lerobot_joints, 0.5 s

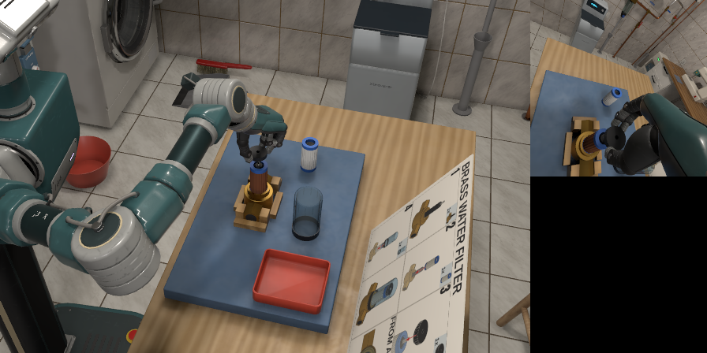R joints 110 29 -89 106 -86 62 -153, 488 86 193, 0 0 -100, 59 81 0, 29, tips 15 24 124, 23 68 125, 6 68 125, -10 43 56, -22 42 51. Torso joints 605. Camera 628 -849 1061, -9 70 -70, 99 15 1
{"j1.pos": 109.8, "j2.pos": 29.2, "j3.pos": -88.6, "j4.pos": 105.6, "j5.pos": -86.3, "j6.pos": 61.9, "j7.pos": -153.2, "grip.pos": 31, "thumb_x.pos": 15.1, "thumb_y.pos": 23.6, "thumb_z.pos": 124.0, "index_x.pos": 23.4, "index_y.pos": 67.6, "index_z.pos": 125.3, "middle_x.pos": 6.1, "middle_y.pos": 68.3, "middle_z.pos": 125.3, "ring_x.pos": -10.4, "ring_y.pos": 43.2, "ring_z.pos": 56.1, "little_x.pos": -21.9, "little_y.pos": 41.9, "little_z.pos": 50.7, "t1.pos": 604.5}

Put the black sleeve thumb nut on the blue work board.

{"j1.pos": 109.6, "j2.pos": 45.7, "j3.pos": -92.3, "j4.pos": 121.3, "j5.pos": -93.2, "j6.pos": 61.5, "j7.pos": -144.2, "grip.pos": 15, "thumb_x.pos": 16.1, "thumb_y.pos": 41.6, "thumb_z.pos": 120.0, "index_x.pos": 22.3, "index_y.pos": 58.6, "index_z.pos": 123.1, "middle_x.pos": 5.9, "middle_y.pos": 59.3, "middle_z.pos": 122.2, "ring_x.pos": -10.6, "ring_y.pos": 43.5, "ring_z.pos": 56.0, "little_x.pos": -21.5, "little_y.pos": 41.9, "little_z.pos": 50.6, "t1.pos": 604.7}
